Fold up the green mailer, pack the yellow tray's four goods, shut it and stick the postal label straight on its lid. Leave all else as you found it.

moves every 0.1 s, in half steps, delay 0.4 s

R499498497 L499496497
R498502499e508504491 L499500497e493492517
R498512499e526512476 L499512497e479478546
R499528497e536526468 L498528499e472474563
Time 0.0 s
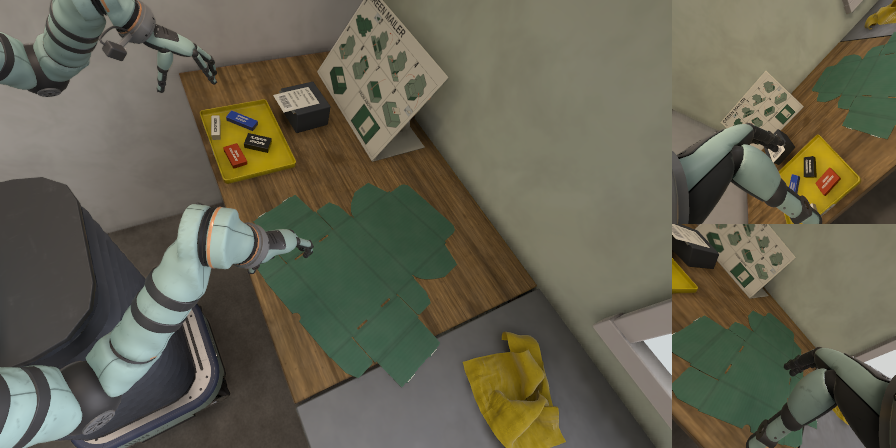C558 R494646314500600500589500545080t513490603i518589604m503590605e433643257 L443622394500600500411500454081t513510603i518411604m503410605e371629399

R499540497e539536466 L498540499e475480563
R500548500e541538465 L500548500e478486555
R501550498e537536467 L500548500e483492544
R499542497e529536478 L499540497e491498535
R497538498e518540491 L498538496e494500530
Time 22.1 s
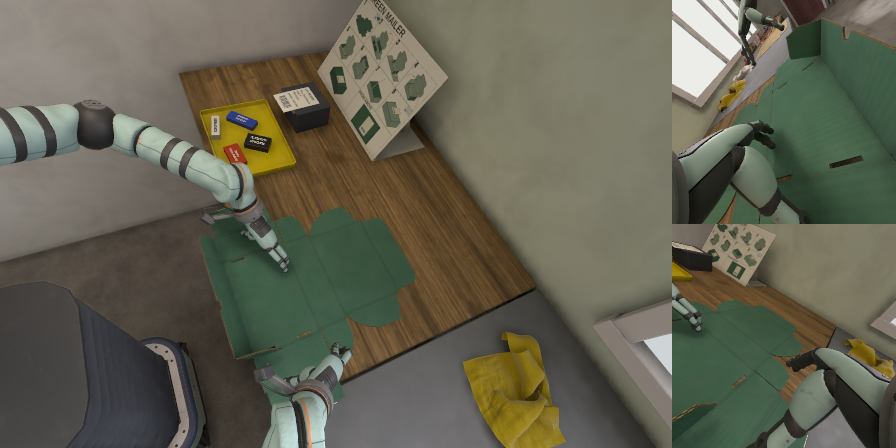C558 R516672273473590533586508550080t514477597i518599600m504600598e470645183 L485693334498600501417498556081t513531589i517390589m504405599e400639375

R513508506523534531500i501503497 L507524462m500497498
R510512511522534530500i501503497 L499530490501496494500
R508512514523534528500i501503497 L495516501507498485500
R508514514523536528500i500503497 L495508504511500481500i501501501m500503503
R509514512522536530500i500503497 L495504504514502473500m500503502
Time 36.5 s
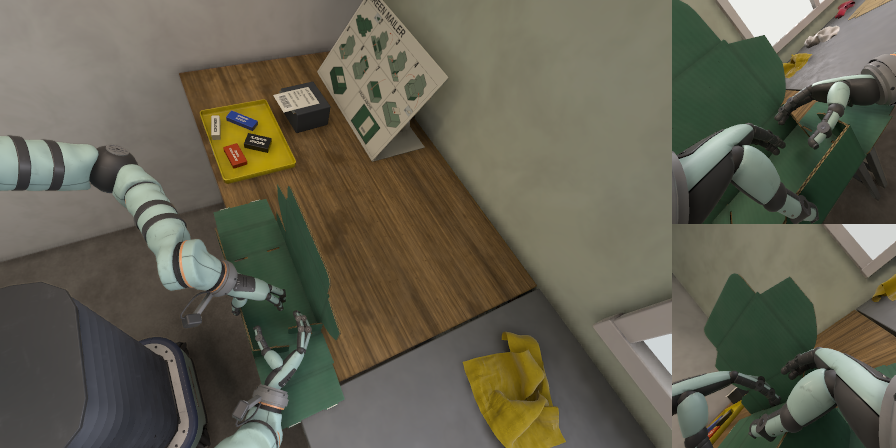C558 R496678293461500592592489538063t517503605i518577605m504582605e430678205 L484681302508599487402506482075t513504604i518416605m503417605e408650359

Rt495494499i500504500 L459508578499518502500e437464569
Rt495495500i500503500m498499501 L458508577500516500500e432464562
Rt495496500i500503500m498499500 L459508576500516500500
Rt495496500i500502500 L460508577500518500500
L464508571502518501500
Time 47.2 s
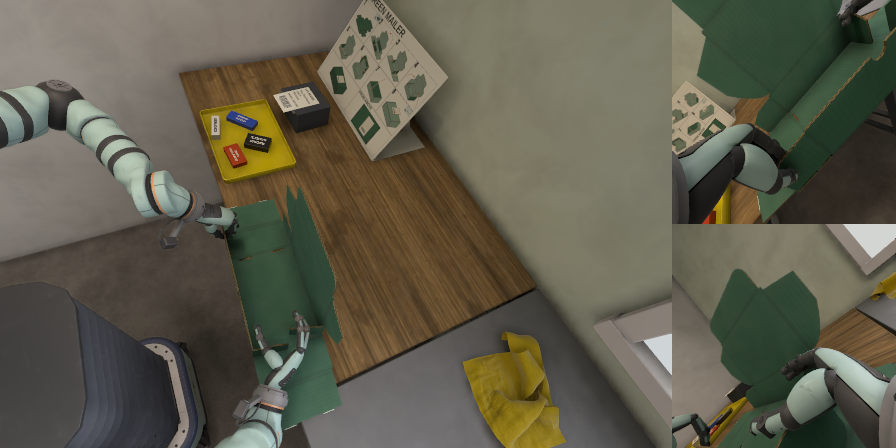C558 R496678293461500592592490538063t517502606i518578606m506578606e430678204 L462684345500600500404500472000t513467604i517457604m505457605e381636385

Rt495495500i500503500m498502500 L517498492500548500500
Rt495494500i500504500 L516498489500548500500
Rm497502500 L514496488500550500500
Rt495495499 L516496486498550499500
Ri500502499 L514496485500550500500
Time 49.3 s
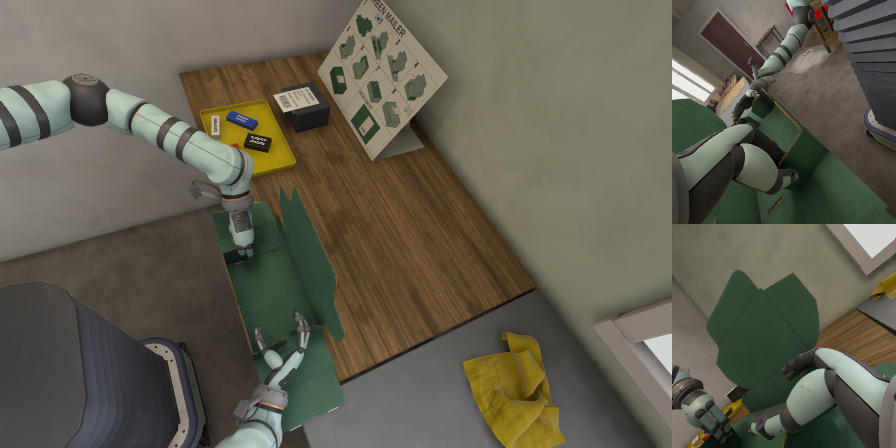C558 R496678293461500592592490538064t518501605i518579606m506578605e430678204 L473684336500600500461500592000t513467604i516457604m504458605e399628382

L486498512500450500500t500502500i499497500m500497500
L484498511500450500500t500509500i500491500m500489500
L483500508499450502500t500511500i501488501m500487500
L482500506499452502500t500509500i502490501m500489500
L482498506500454500500t500504500
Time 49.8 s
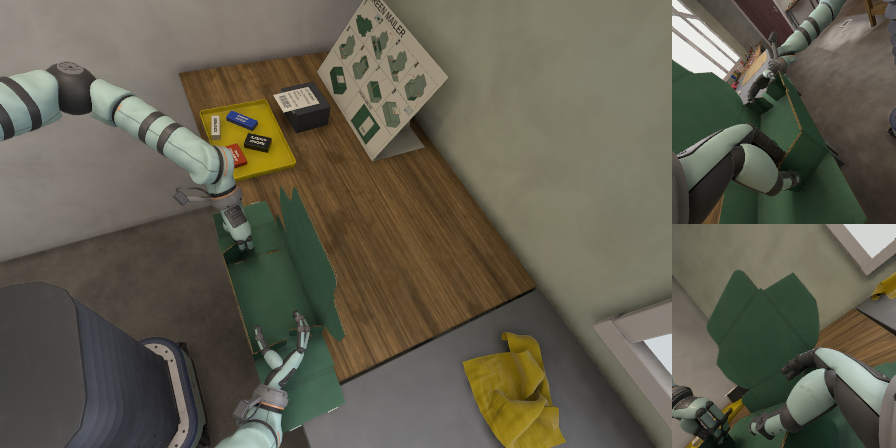C558 R496678293461500592592490538064t518502605i518579606m506578605e430678204 L470684340500600500429500571003t513470604i515455604m503455605e390624387

L490496517500460500500i502498500
L503498542500472500500i501499500
R501508498 L506498562498474499500
L501498575496464500500
L510498572488458497500
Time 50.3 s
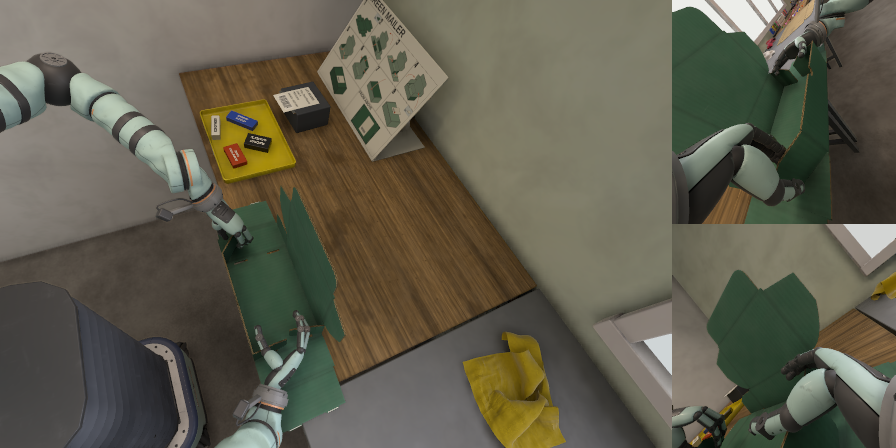C558 R496678293461500592592490538064t518502605i518579606m506578605e430678204 L465684342500600500405500532026t512481604i517442605m503442605e382625389

L532500559475458494500
L549498546466460491500
L556498539465462488500
L558500535465464488500
L558500535462464489500
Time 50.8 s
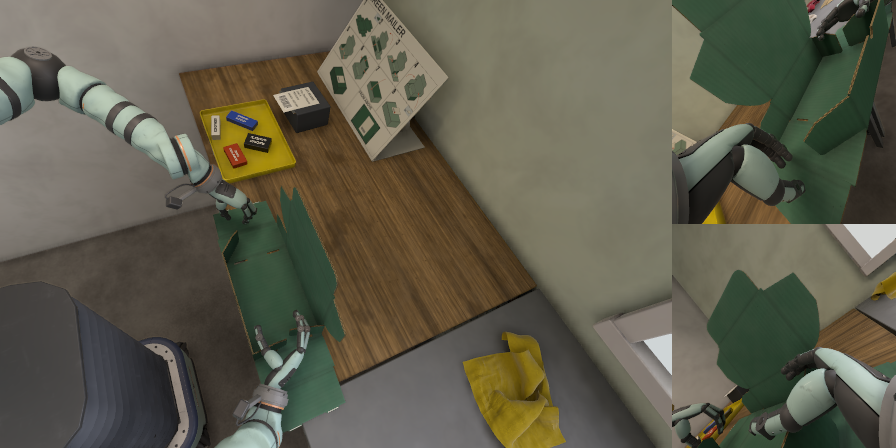C558 R496678293461500592592490538064t517502605i518579606m506578605e430678205 L468684360503600492400503499027t513481604i517442605m503441605e377625390

L548498517471470490500
L532498486487486494500
L518498474
L508496484
L501496494
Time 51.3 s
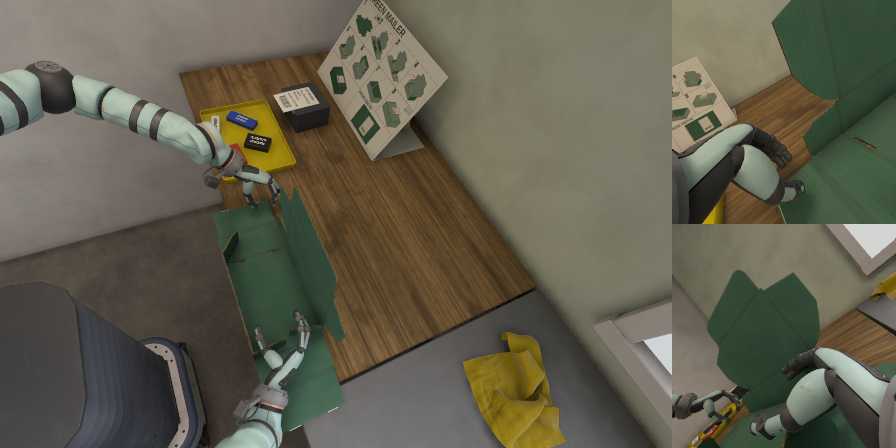C558 R496678294461500592592490538064t517502605i518579606m506578605e430678205 L483684370520590462407505463027t513481604i517442605m503441605e382631387

hold
hold
L510498480
L518498462
L521498454
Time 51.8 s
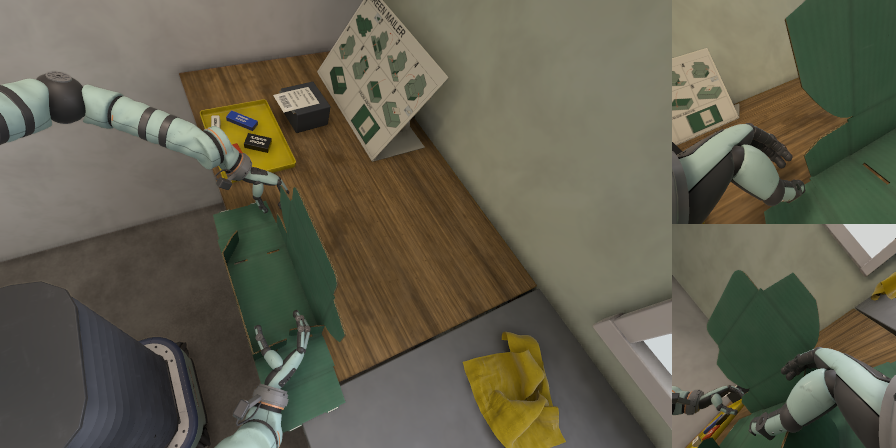C558 R496678293461500592592490538064t517502605i518579606m506578605e430678205 L487684367522589460408505460027t513481604i517442605m503441605e384632386

L519498458
L511498474
L503498490
hold
hold
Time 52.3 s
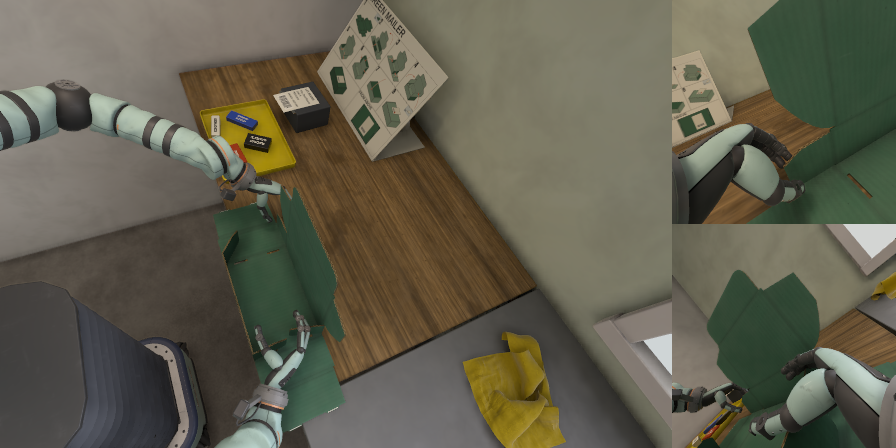C558 R496678293461500592592490538064t517502605i518579606m506578605e430678205 L490684359522589460408505460027t513481604i517442605m503441605e387635384

Lt500495500i500505500m500505500
hold
Li500506500m500505500
Lt500496500i500506500m500505500
Li500506500m500505500
Lt500497500i500506500m500505500
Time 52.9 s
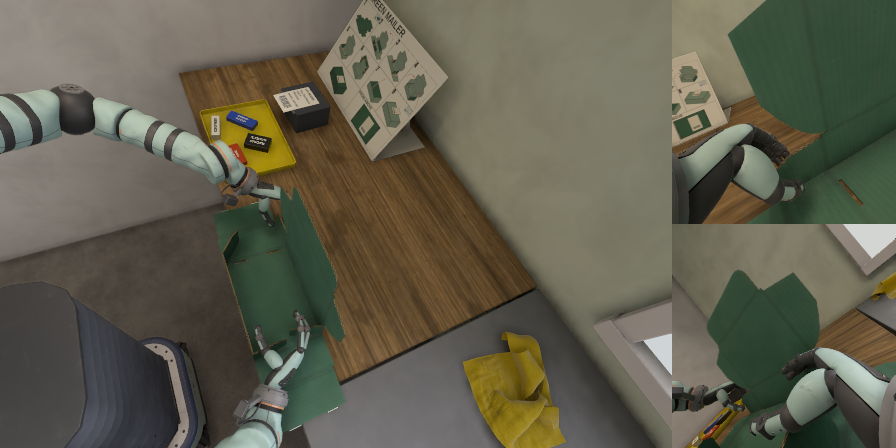C558 R496678293461500592592490538064t517502605i518579606m506578605e430678205 L491684357522589460408505460020t513478604i517445605m503445605e389636382

Lt500496500i500506500m500506500
Lt500496500i500506500m500506500
Lt500496500i500505499m500506499
Lt500496500i500504499
L494500494500488500500t500496500m500502500
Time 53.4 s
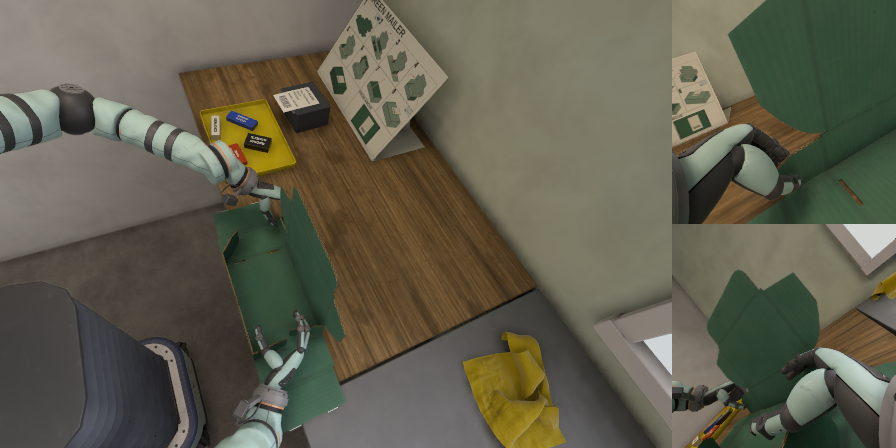C558 R496678293461500592592490538064t517502605i518579606m506578605e430678205 L491684357522589460408505460007t513473604i518453606m503452606e389636382

L486500489501468498500t501491497i499507497m500502499
L482498484502454497500t502482493i499514494m501506497
L481498481505448496500t503475488i498519491m501509495
L482498480505446496500
L484498476505446496500i501519491m500509495e507558453
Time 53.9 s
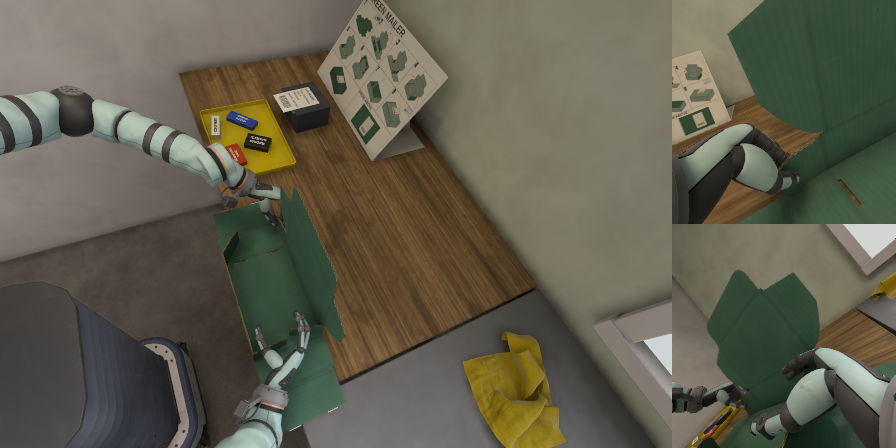C558 R496678294461500592592490538064t517502605i518579606m506578605e430678205 L490684356527589463414506450000t513469605i518457606m503457605e387639381

L487498476505448496500
L490498475504448498500
L493498473504446498500
L494498471505446499500
L494498471507448500500e538538403
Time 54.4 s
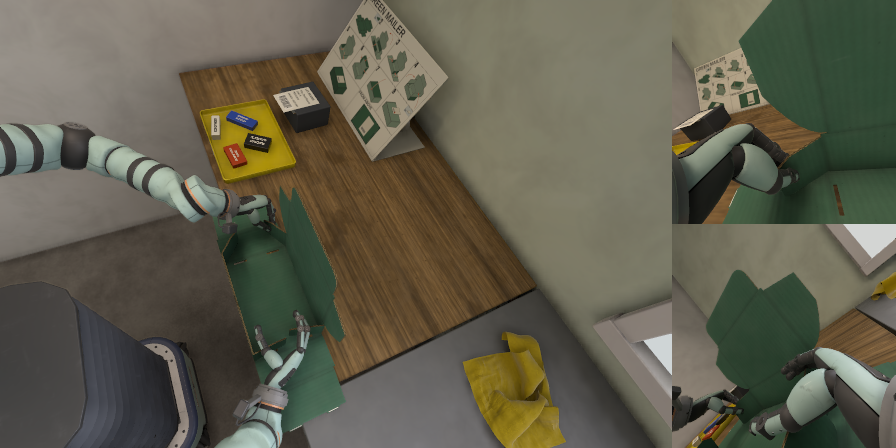C558 R496678294461500592592490538064t517502605i518579606m506578605e431678204 L485684352544589484448511415000t513468604i517458605m505458605e386655370

L497498470507448500500e541526401
L502498471504446500500e546518394
L503498472504446500500e548506394
L503498476506460501500
L501498487503482502500
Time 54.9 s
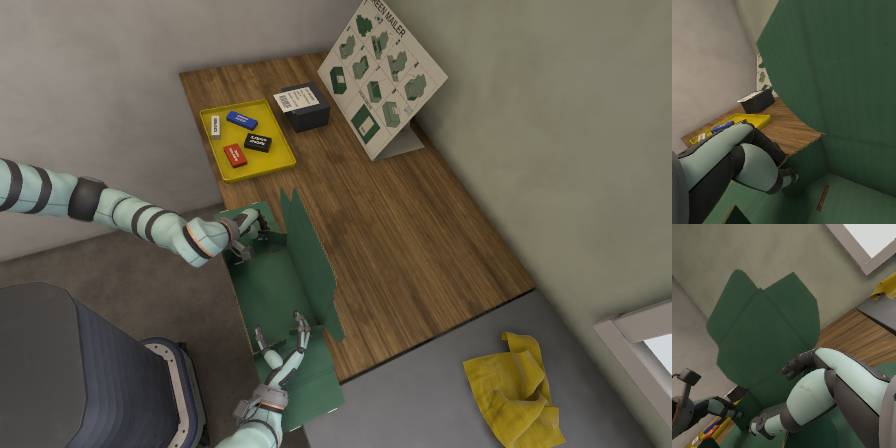C558 R496678293461500592592490538064t517502605i518579606m506578605e430678204 L484684346546588511495515401000t513468604i517458605m505458605e395667345

hold
hold
hold
hold
hold
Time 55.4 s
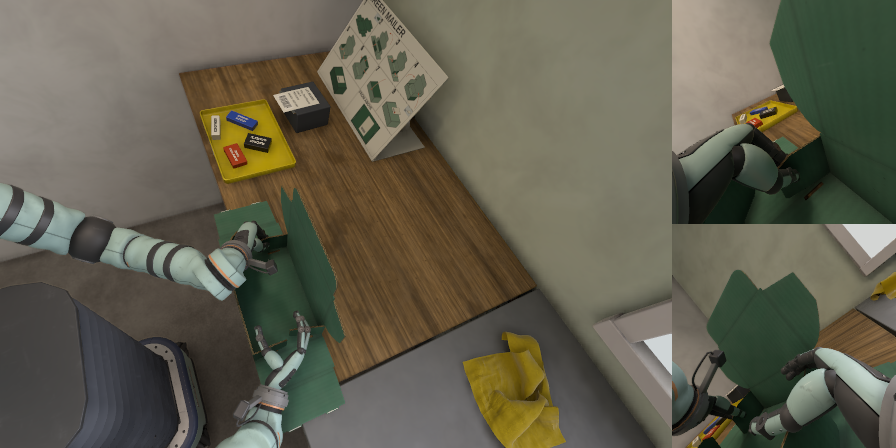C558 R496678293461500592592490538064t517502605i518579606m506578605e430678204 L484684342540588526523517404000t514468604i517458605m505458605e402668329

L499498509498518499500t501487495i499510496m500504498
L499498518497538498500t499500500i500501500m500501500
L497498524496548500500t500501500i500499500m500499500
L499498525496550500500t500501500i500499501m500498500e462482605
L502498524496550500500t500501499i500498500m500498499e465468607
L504498524496550502500t500502500i500498500m500497500
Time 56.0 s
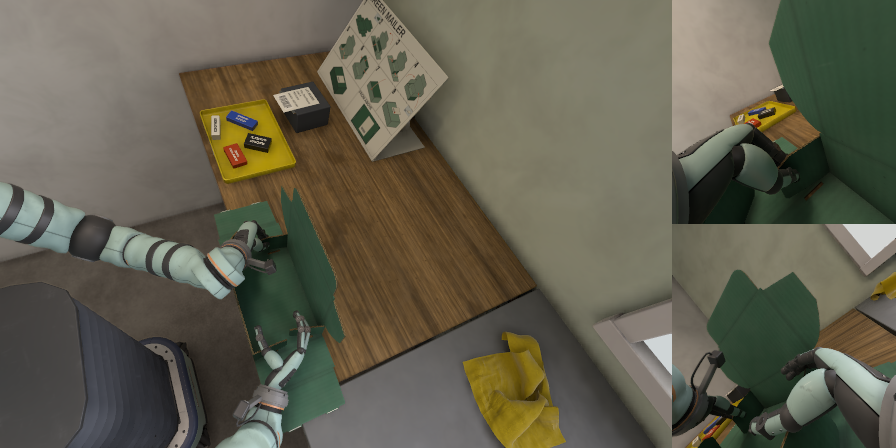C558 R496678293461500592592490538064t517502605i518579606m506578605e430678204 L484684343543588521514517402000t514468604i517458606m505458605e399668336

L505496522496548502500t500509500i500488499m500490500
L504496521495540501500t499516499i500480498m500485500
L496496518496528500500t499518500i500479498m499487500
L487498518497516501500t499517500i500481499m499485500
L471498525499510502500t500517501i500483501m499483501e467478536
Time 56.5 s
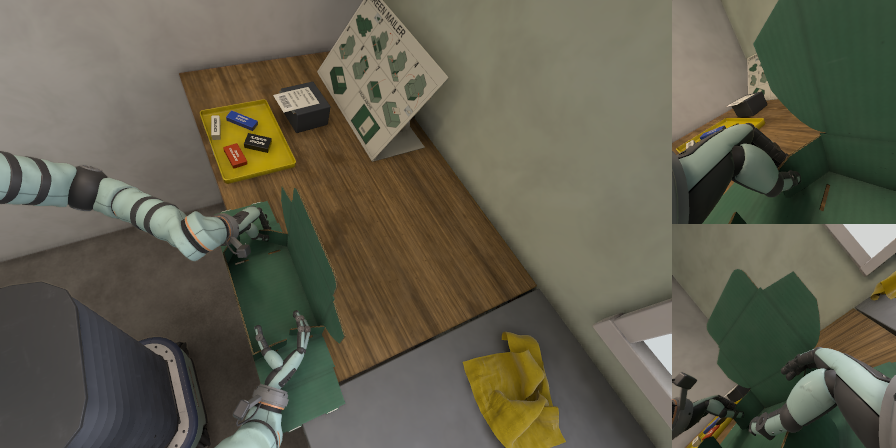C558 R496678293461500592592490538064t517502605i518579606m506578605e431678204 L485685349547588497467513406004t514472604i517456606m505455605e389660362

L461498533501512503500t501515501i500485501m500481501
L462498528505520508500t500511500i501488500m500484500
L468498518511526513500t500505499
L481500505515530521500
L492500493520532524500i500499500
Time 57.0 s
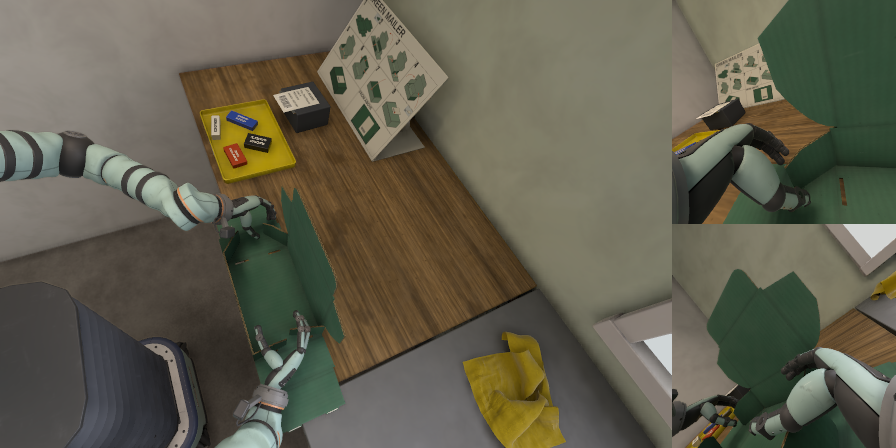C558 R496678293461500592592490538064t517502605i518579606m506578605e430678204 L480684355544589485449511415056t512497605i517426605m504430606e380653374

L497500489524534526500
L496500488523534528500
L496500488521534527500
L495500490520532524500
L497500493512518514500
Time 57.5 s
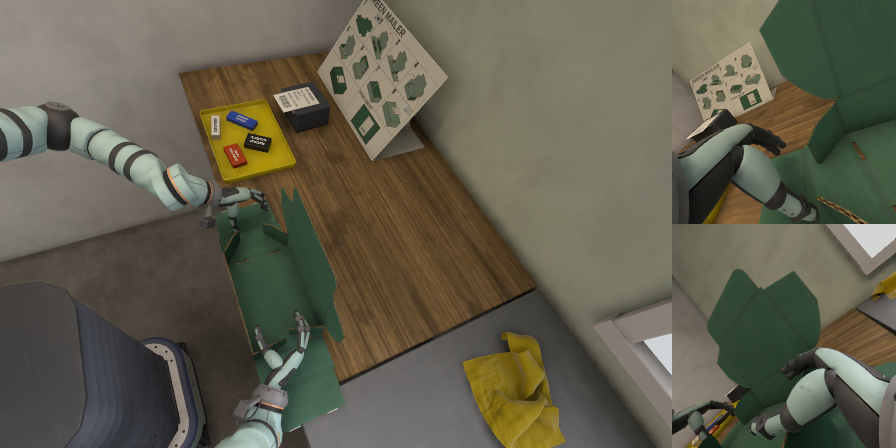C558 R496678294461500592592490538064t517502605i518579606m506578605e431678204 L474685358524596489426511434075t513504604i518417605m504418605e380644381

L499498497503506507500
hold
hold
L512498488e514498497
L521498477
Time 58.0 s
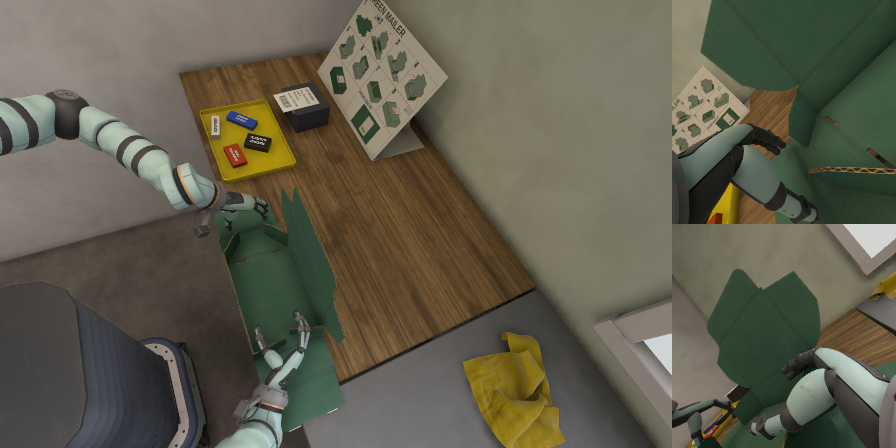C558 R496678293461500592592490538064t517502605i518579606m506578605e430678204 L472686356504600502411504455075t513505604i518417605m504418605e384640382

L521498466
L518498459
L516498454
L517498449
L519498446
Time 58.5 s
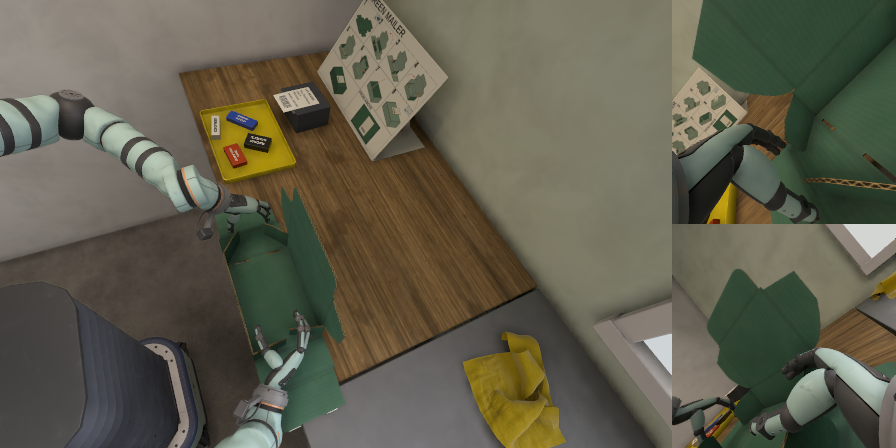C558 R496678294461500592592490538064t517502605i518579606m506578605e430678204 L474686354503600501410503456075t513505604i518417605m504418605e388639381

L521498447
L520498449t501500500
L517498449
L516496454
L514498462t502500501e525500478
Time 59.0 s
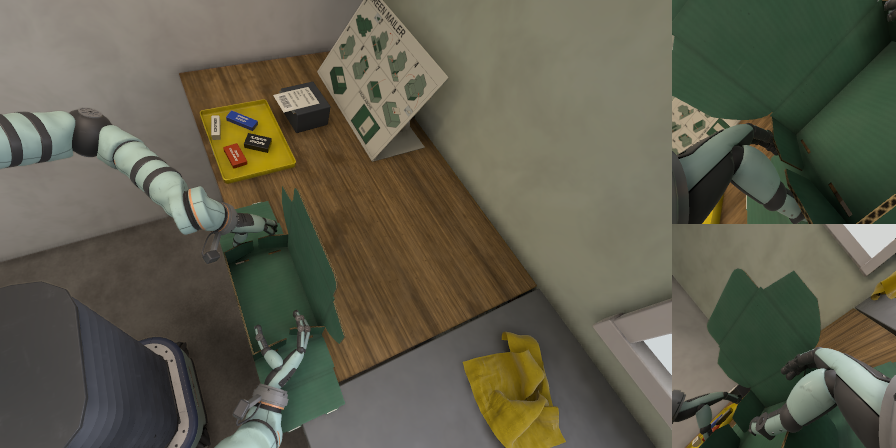C558 R496678294461500592592490538064t517502605i518579606m506578605e430678204 L480686340503600501410503456074t512504604i517417605m504418605e398644373

L509498477i501500500e516498489
Lt502500500
hold
Lt501499500i500502500m500501500
Lt500495501i500505501m500502500
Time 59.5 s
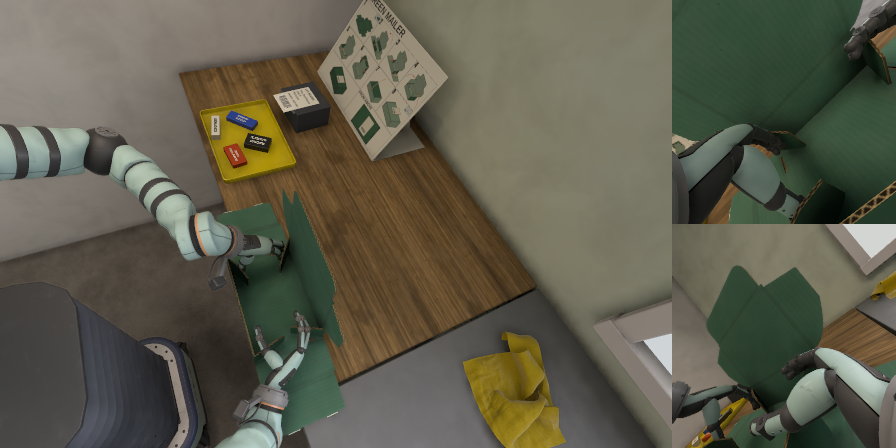C558 R496678293461500592592490538065t517501605i518579606m506579605e430678204 L484686329503600501410503456074t512504605i517417605m504418605e404646366

Lt500494501
Lt500497500i500501500
Lt500501500i500498500m500499500
hold
L500498500500502500500t500505499i500496499m500497499
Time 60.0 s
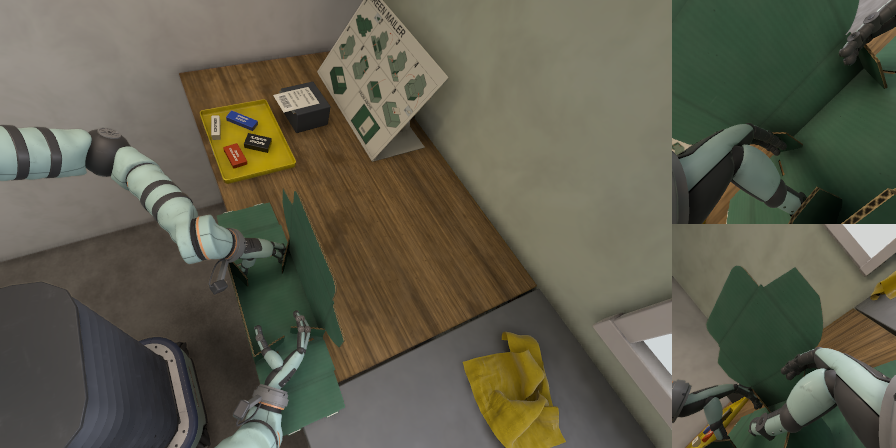C558 R496678293461500592592490538065t517501605i518579606m506579605e430678204 L484686328503600501410503456068t513500606i518421606m504419605e405646366

L501498498t499512497i500490497m500491498
L503498499500502500500t499518494i500483494m500485496
L503498499t499517493i500484493m500485495
L503498499t499514493i500487494m500488496
L504498498t499511494i500494497m500492496
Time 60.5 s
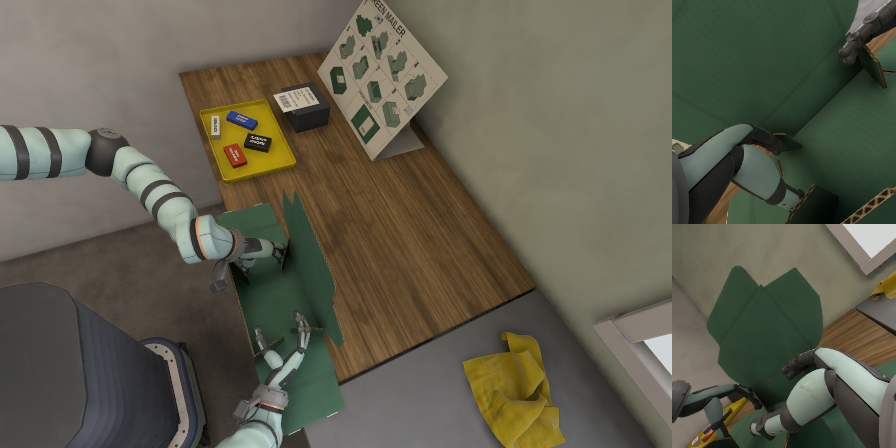C558 R496678293461500592592490538065t517501605i518579606m506579605e430678204 L484686328503600501410503457069t513501605i518420606m504417605e405646366

Lt501508495i500498499m500494497
Ri500499500 L501496498t503506496i500501500
L501496498t502506496m500496498
R498508499502500504500t495500500m497499500 L503496499t502502499m500499499
L497496498t501497502i500505503m500502501
